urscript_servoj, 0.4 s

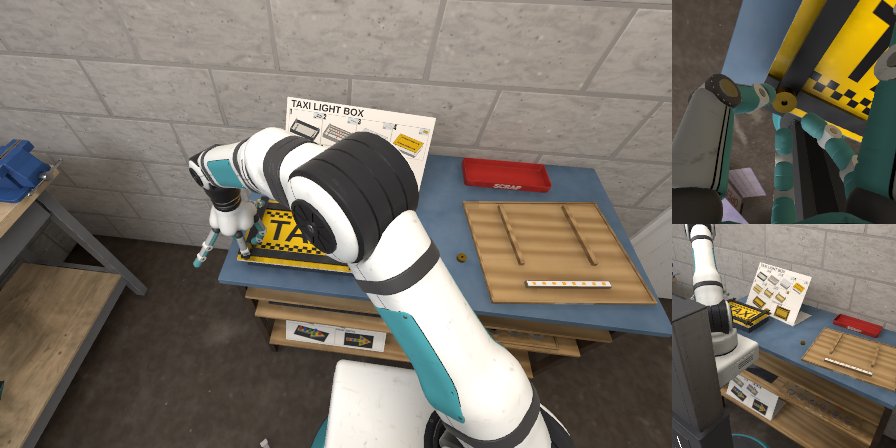R joints -52 42 83 0 55 168, 439 493 110, 0 0 -100, -43 -90 0, 34, tips 0 -25 147, 111 -36 131, 15 20 146, -15 20 146, -113 -37 129. Torso joints 718. Base. Head 8 53. Camera 15 200 796, 59 8 -80, 14 -99 0
servoj([-0.9159, 0.7306, 1.4466, -0.0053, 0.9631, 2.9361])
rq_move(200)
set_thumb([0.000, -0.025, 0.147])
set_index([0.111, -0.036, 0.131])
set_middle([0.015, 0.020, 0.146])
set_ring([-0.015, 0.020, 0.146])
set_little([-0.113, -0.037, 0.129])
set_torso([0.718])
set_base([0.000, 0.000, 0.0000])
set_head([0.1396, 0.9263])

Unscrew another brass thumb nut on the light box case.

servoj([-0.9110, 0.7575, 1.4536, 0.0100, 0.9312, 2.9223])
rq_move(199)
set_index([0.113, -0.037, 0.129])
set_ring([-0.015, 0.021, 0.146])
set_base([0.000, 0.000, -0.0002])
set_head([0.1379, 0.9261])
